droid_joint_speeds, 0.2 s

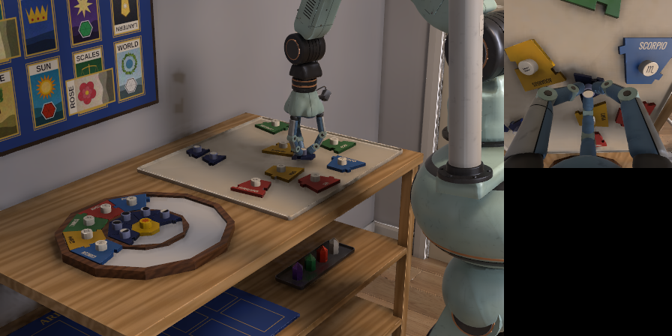R joints 12 45 105 3 25 -163, 468 -102 41, 0 0 -100, -85 53 0, 14, tips 0 -14 146, 13 8 146, -13 8 146. Torso joints 310. Base. Camera -548 1356 707, 58 -72 -37, -78 -62 -1

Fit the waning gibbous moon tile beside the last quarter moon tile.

[-0.21, -0.25, 0.13, -0.05, 0.10, 0.81, 1.00, 0.000, 0.000, 0.000, 0.000, 0.000, 0.000, 0.000, 0.000, 0.000, 0.000, 0.000, 0.000, 0.00]
